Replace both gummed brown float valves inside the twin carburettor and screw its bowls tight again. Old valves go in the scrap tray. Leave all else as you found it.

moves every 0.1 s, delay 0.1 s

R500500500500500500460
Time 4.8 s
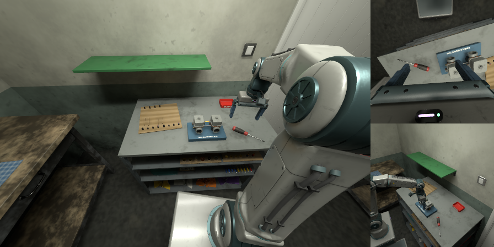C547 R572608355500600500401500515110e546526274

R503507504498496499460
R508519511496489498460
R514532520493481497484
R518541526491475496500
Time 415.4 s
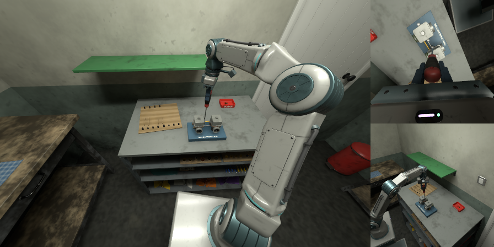C547 R532600386499600500460500408031e562539302

R499501499
R499503499
R500504499
R500504500
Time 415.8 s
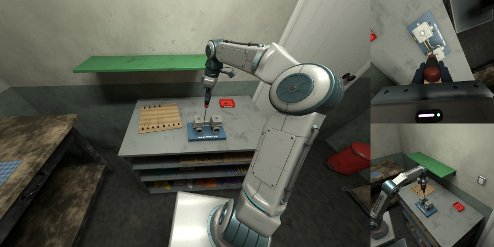C547 R531601385499600500460500408031e562539302

R501502499
R503501499500499500500
R504501499
R504501499
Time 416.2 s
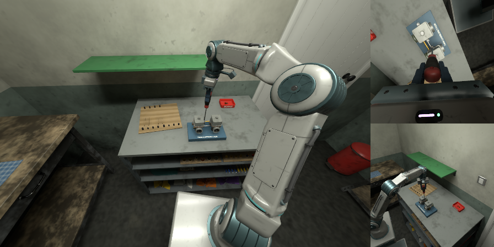C547 R532602385498600501461500408031e563539302

R504501498
R505501498
R504501498
R504501499
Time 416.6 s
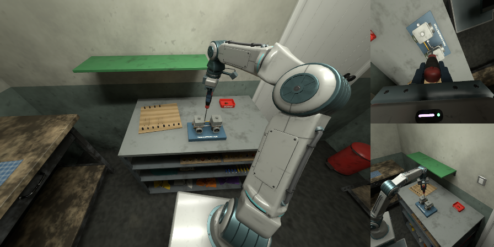C547 R533602385497600501461500408031e563538301

R500502500
R496503502
hold
hold
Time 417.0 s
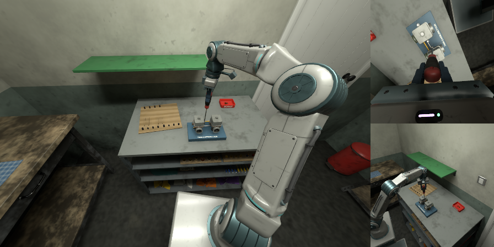C547 R532602385499600500461500408031e563539301

hold
R500501501500525500500
R500501500500549500500
R500502500500559500500
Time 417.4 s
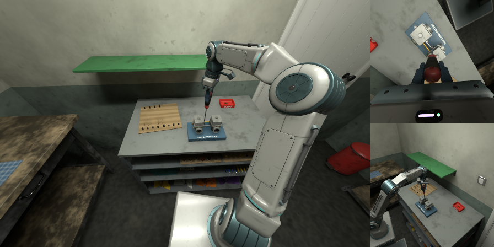C547 R532602385499600500440499420031e561539302

R500502500500560500500e488495496
R499502501500560499500
R499502500500560499500
R499501501500560499500
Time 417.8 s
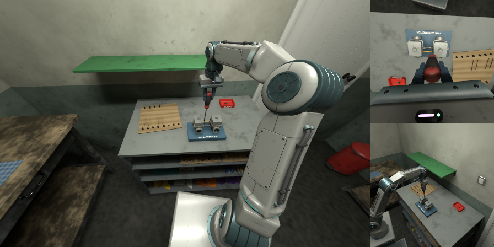C547 R531602385500600501400500494031e556536300

R500501501500560500500
R500501501500560500500
R499502501500560499500e492499500
R499502501500560499500
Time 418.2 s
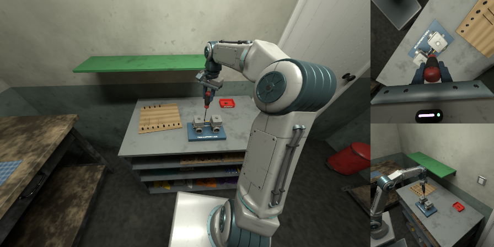C547 R531602385501600501441500580031e549535299

R500501501500560500500
R501501501500560500500
R501501500500560500500
R501501500500560500500
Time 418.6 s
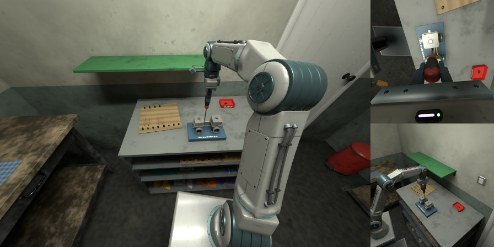C547 R531602386501600499525500597031e546535299

R501502500500560500500
R501502501499559500500
R501501501499554500500
R500497500500531500500
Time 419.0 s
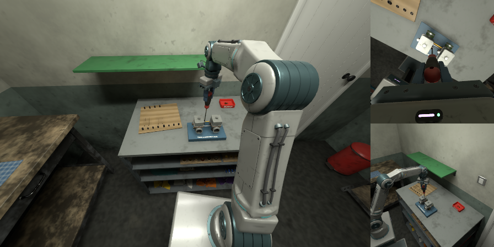C547 R532602386500600499585500553031e543535299

R498493500500501499500e503500500
R500493500500472500500e507501501
R500497500500453500500e507501500
R499499499500445500500
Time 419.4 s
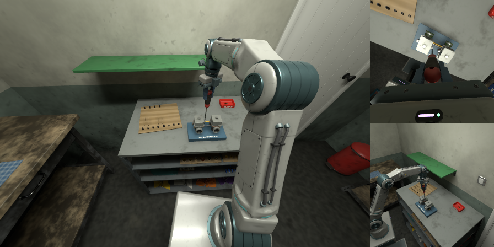C547 R532600386501600499579500562031e543535299

R499499499500444500500
R499500499500444500500
R500500499500443500500
R500500499500443500500
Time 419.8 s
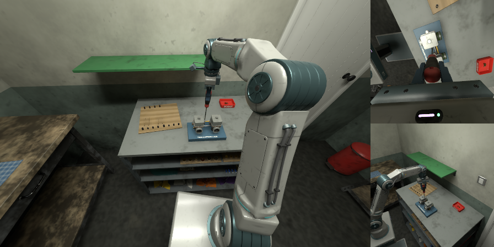C547 R531600385502600500497500600031e546535299

R500500499500443500500
R501500499500443500500e512501501
R500499501499443500500
R502499500500444500500
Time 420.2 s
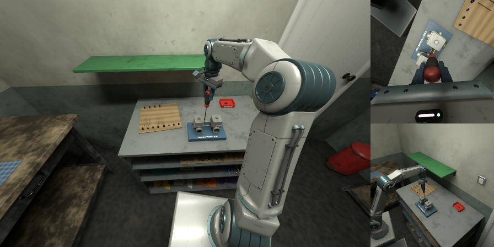C547 R531600385501600501424500564031e551535299

R500500500500444500500
R501500499500443500500
R501500500500443500500
R502500500500443500500
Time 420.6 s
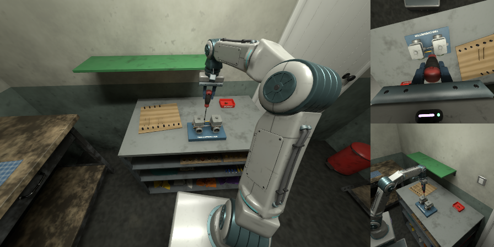C547 R532600385500600501400500497031e554536299

R501499500500443500500e515505505
R501499501500443500500
R501500501500443500500
R499500500500443500500
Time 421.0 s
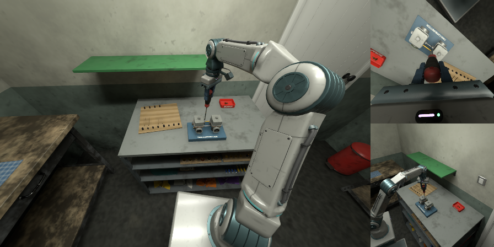C547 R532600385499600501444500417031e560538301

R499500500500444500500
R501500501500444500500e516510509
R500500501500443500500
R500500501500443500500
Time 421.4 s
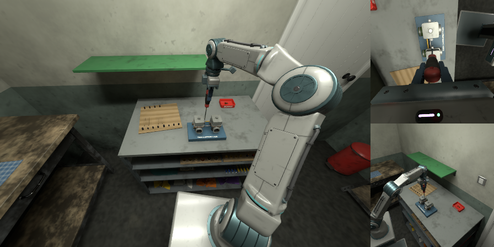C547 R532600386499600499513500401031e565541304

R499499501500443500500
R499499501500443500500
R499500501500443500500e515513510
R499500500500444500500
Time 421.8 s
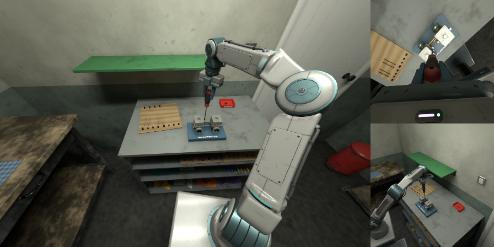C547 R531600386500600498588500453031e572547309

R499500500500444500500
R500500500500443501500
R501500500500447501500
R500502500500467500500e508511507
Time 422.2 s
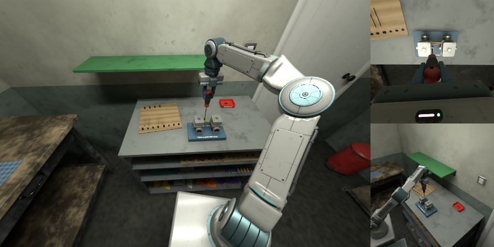C547 R531600386500600498595500532031e577552313

R500504499500487500500
R500504499
R501503499
R501502499
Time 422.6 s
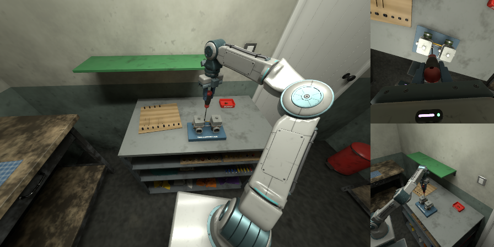C547 R531602386500600498590500543031e579554313

R501501498
R501501497
R502501496
R502501496
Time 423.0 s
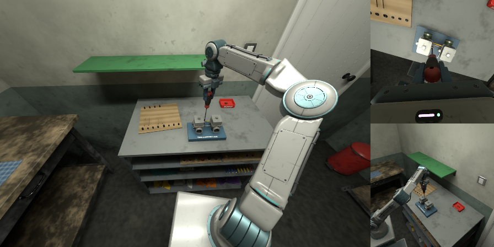C547 R532602385500600500590500543031e580554312

R502501497
R502501496
hold
R500502500
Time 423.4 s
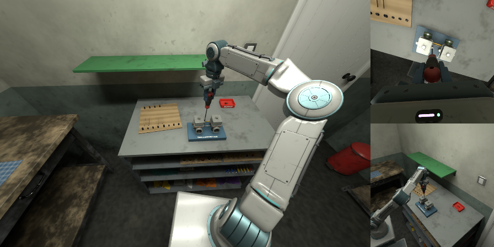C547 R532602385499600501590501543031e581553311

R497503504497500498500
R497503504
hold
hold
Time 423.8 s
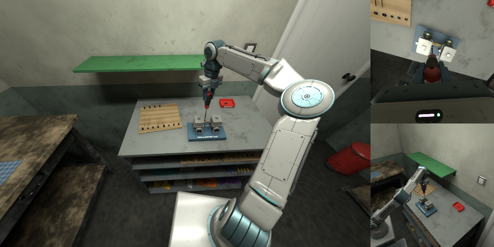C547 R531602386501600498590500543031e579554313

hold
R500501500500524500500
R500501500500547500500
R500501500500557500500
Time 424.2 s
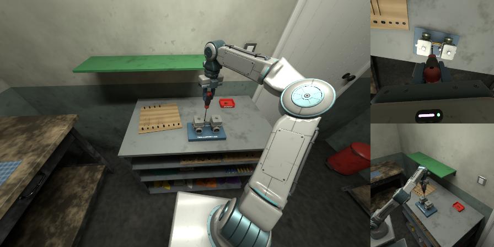C547 R531602386500600498599500511031e577551311

R500501500500558500500e489487491
R500501500500558500500
R500501500500557500500
R500502500500557500500
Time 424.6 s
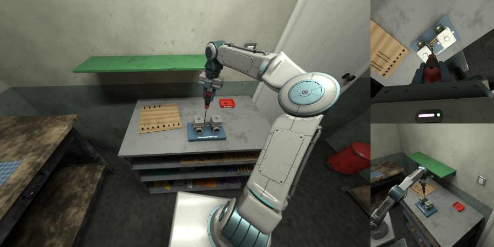C547 R532603386499600499574500432031e571545307

R500502500500558500500
R500502500500558500500
R500502500500557500500e487491492
R500502500500557500500
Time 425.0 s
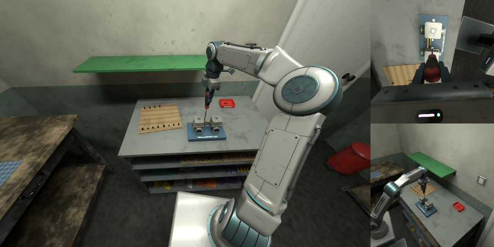C547 R532602385498600500498500400031e565540303

R500502500500558500500
R500502500500558500500
R498502500500557499500
R498502500500557499500
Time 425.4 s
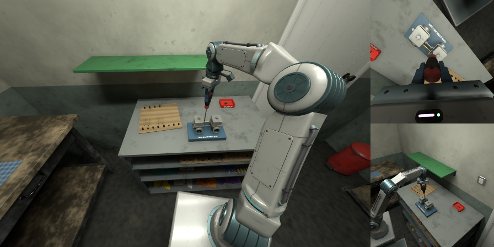C547 R532602385498600501430499428031e560538301

R500502500500558500500e489497497
R500502501500558500500
R500502501500557500500
R500502500500557500500
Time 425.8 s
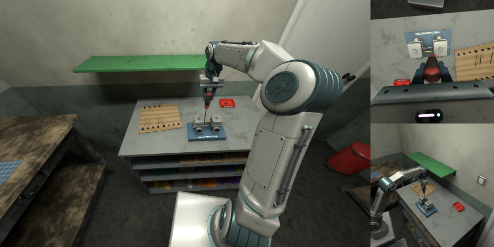C547 R531602385500600501400500505031e555536300

R500502500500558500500
R500502500500558500500
R498502502499557499500
R499502502499557499500e493500503
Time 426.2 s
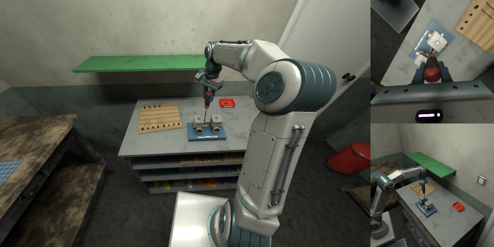C547 R532602385501600501438500578031e550535299

R500502500500558500500
R500502501500558500500
R500502500500557500500
R500502500500557500500
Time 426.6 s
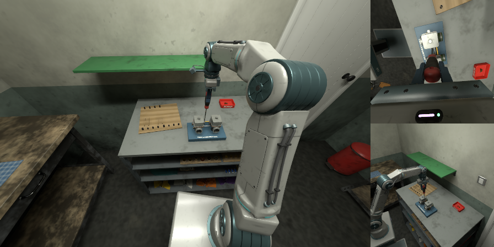C547 R531603386502600499528500596031e545535299

R501502500500558500500
R501502502499558500500
R500501501499553500500
R500497500
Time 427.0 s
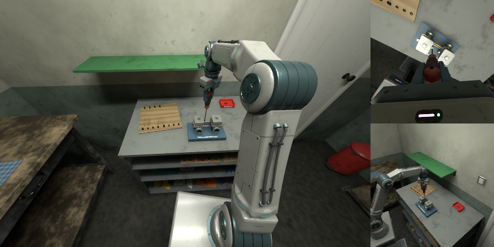C547 R532603386500600498590501544031e542535300

R500493500500500500500
R500494500500472500500e506501500
R500497500500453500500e509501500
R500499500500445500500
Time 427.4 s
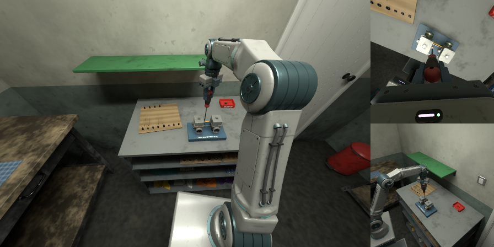C547 R532601386501600498572500569031e543535299

R498500500500444500500
R499500499500443500500
R499499499500443500500
R500499499500443500500
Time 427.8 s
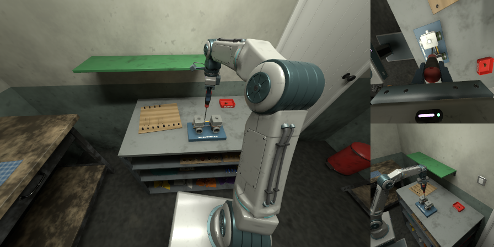C547 R531600386502600499497501600031e546535299

R500500499500443500500
R500500499500443500500e512500499
R500500499500444500500
R501500500500444500500
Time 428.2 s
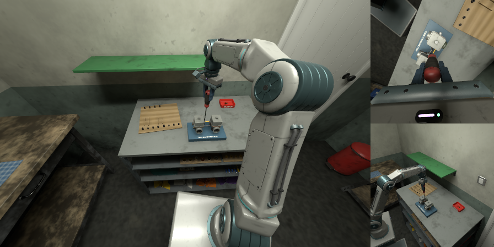C547 R531601385501600501424501565031e550535299

R500500499500443500500
R501499499500443500500
R501499500500443500500
R501500500500443500500e514505505
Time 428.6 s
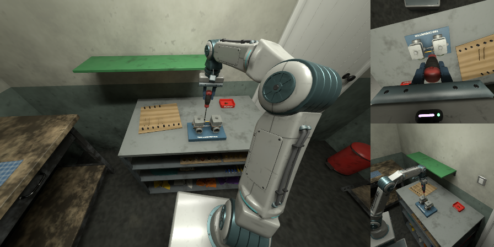C547 R532601385500600501401500487031e554536299

R501500500500443500500
R501500501500443500500
R500500501500443500500
R500500500500444500500
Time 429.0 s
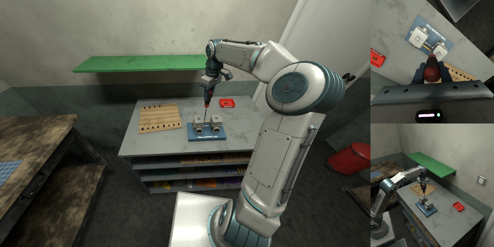C547 R532601385499600501436500423031e559537301

R501499500500444500500
R501499501500443500500e516510509
R500500501500443500500
R500501501500443500500
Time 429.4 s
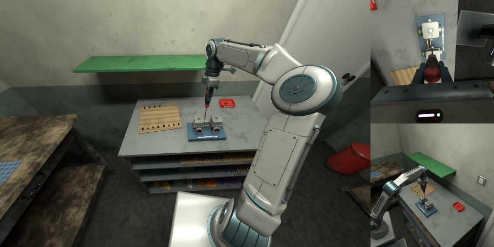C547 R532600386498600500514500401031e565540303

R499500501500443500500
R499500501500443500500e515513511
R500500501500444500500
R500500500500444500500
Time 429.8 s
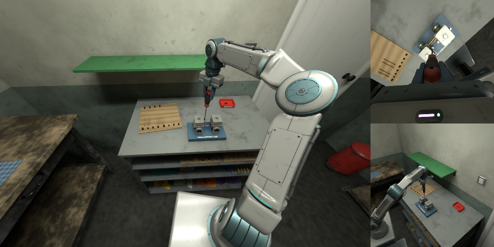C547 R532601386499600498583500444031e571545307

R498499500500443500500
R499499500500443500500
R500500500500447500500e513515510
R499502499500467500500
